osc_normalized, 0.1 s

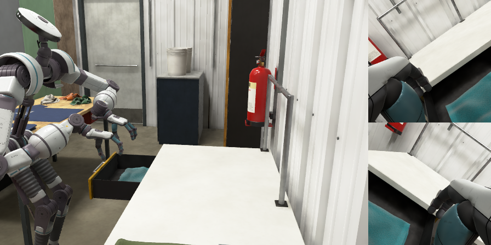R 507 -118 871, 31 2 -95, 95 8 32, 81, tips 21 8 153, 30 108 155, 6 109 154. L 504 141 874, 30 -3 -95, -95 9 -30, 80, tips 21 -8 153, 30 -108 155, 5 -108 154. Base. Camera 1114 -1736 1502, -13 96 -26, 99 13 0

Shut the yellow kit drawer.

[0.018, -0.025, 0.019, 0.000, 0.000, 0.000, -0.36, 0.000, 0.000, 0.000, 0.000, 0.000, 0.000, 0.000, 0.000, 0.000, -0.029, -0.017, 0.000, -0.007, -0.057, 0.000, -0.27, -0.001, -0.036, -0.001, 0.000, 0.006, 0.000, 0.000, 0.016, -0.001, 0.000, 0.000, 0.000]
